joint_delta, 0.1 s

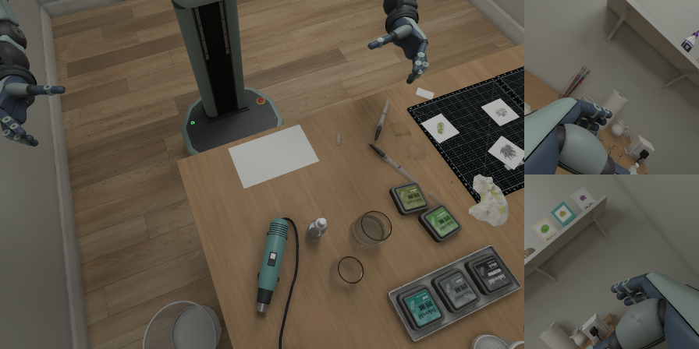R joints 72 118 69 126 -37 -12 -12, 395 -400 287, 63 78 7, 78 -63 3, 81, tips 13 -10 103, 18 89 104, 3 90 105, -11 90 102. L joints 136 56 -14 120 -66 8 -5, 498 247 268, 39 -92 0, -92 -39 -1, 81, tips 13 10 103, 18 -89 104, 3 -89 105, -11 -90 102. Torso joints 672. Camera 804 -156 668, -38 15 -91, 37 93 0

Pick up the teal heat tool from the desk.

R500500501500501500501500 L502499499500501500501500
